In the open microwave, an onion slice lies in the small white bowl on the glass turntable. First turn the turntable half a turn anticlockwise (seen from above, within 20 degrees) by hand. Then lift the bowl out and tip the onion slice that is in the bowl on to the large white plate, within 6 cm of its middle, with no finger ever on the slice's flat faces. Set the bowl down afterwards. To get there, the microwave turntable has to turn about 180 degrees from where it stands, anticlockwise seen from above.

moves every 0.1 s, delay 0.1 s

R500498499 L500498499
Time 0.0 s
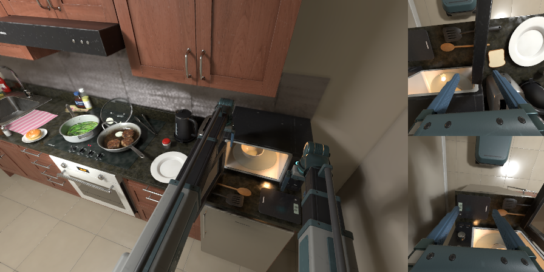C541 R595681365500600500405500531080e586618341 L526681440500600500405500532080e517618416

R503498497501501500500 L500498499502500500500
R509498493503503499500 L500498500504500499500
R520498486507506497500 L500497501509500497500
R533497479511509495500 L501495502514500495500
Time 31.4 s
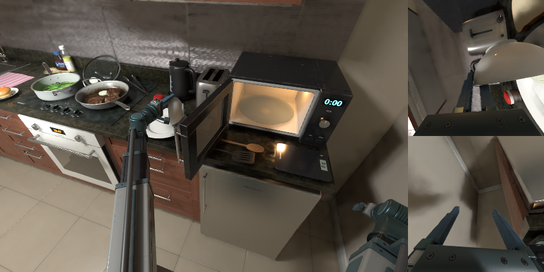C541 R649669334542582540431500572080e604618291 L460619462548502588493600501013e436618383

L482499504492499485500
L483500504492499486500
L484501504492499487500
L489501503493500490500
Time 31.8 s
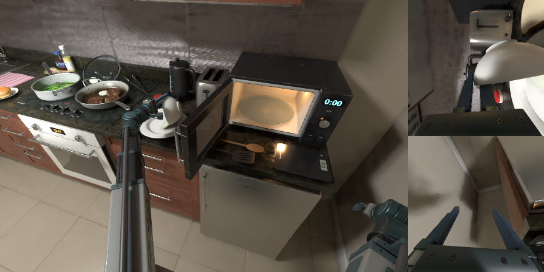C541 R649669334542582540431500572080e605618291 L453620464547503588513599489013e430618385

L493500501496500493500
L497499500498500496500
L499498499
hold
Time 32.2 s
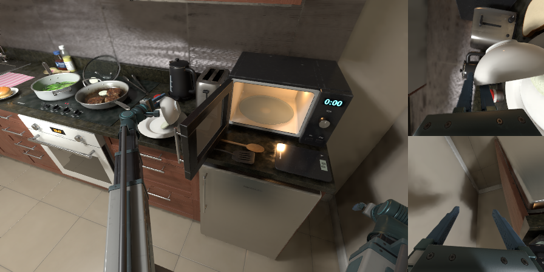C541 R649669334542582540431500572080e604618291 L452621465548504588519597485013e428618386

hold
hold
hold
L501498498
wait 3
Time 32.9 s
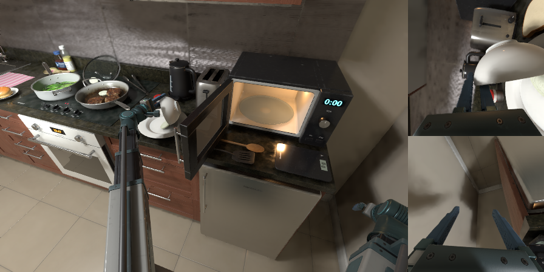C541 R649669334542582540431500572080e604618291 L452621465548504588519597485013e429618386

L501498499499500498500
L504499500498499496500
L507500501496499494500
L508501501495499493500
L507501501495500493500
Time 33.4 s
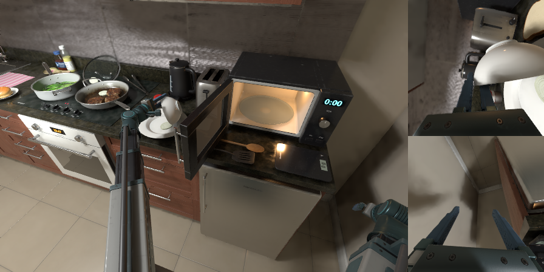C541 R649669334542582540431500572080e604618291 L454622466547505588525595481013e431618387

L506500500496500495500
L504499500498500497500
hold
hold
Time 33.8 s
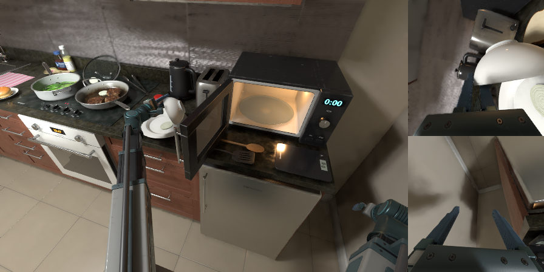C541 R649669334542582540431500572080e604618291 L456622466547507588530592477013e432618387

hold
L500495497502500501500
L502493496505500503500
L504488494509500507500
L506485493512500510500
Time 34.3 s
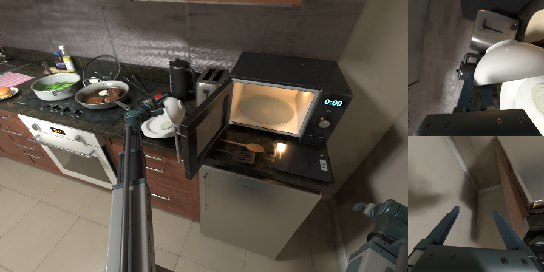C541 R649669334542582540431500572080e605618291 L456621466547505588527594481013e433618386

L507485491513500512500
L507488490513499514500
L506490489512499515500
L505493489511499516500
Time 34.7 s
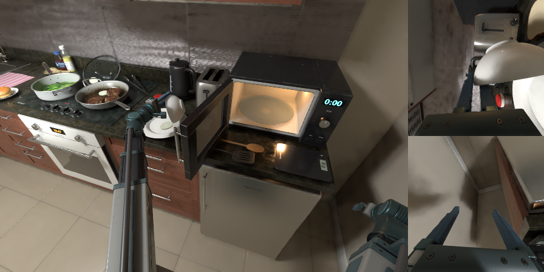C541 R649669334542582540431500573080e604618291 L459617462546498589507600499013e436618382

L504494489511499517500
L503496489510499517500
L501498488509499517500
L499501488508499518500
